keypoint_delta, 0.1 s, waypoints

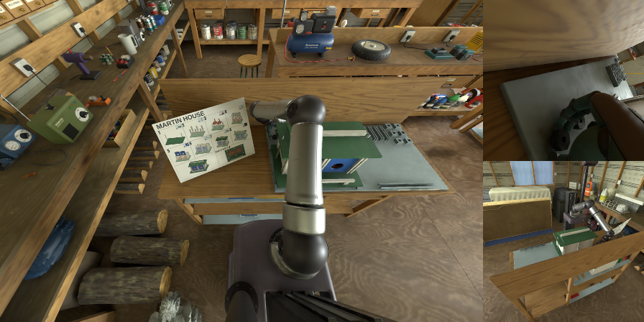R 194 699 643, 13 96 -25, 88 0 47, 35, tips 15 22 125, 23 72 125, 7 71 125, -10 40 66, -21 39 59. Base. Head 0 56. Camera 728, 0 83 56, 100 0 0

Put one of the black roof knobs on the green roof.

R500500500507501504493501496t500507500i500496500m500495500r500500500l500500499 B500500500 E498500
